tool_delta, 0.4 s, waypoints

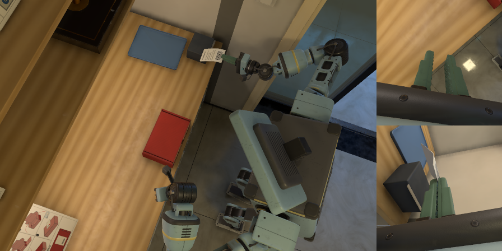R 271 1415 855, -88 18 44, -16 -98 8, 0. L -6 1333 203, -35 93 14, 92 31 23, 18. Base. Camera 1591, 7 94 34, 100 -7 0

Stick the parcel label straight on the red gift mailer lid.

R646513559499509498499 L500500499500500500500 B500500500
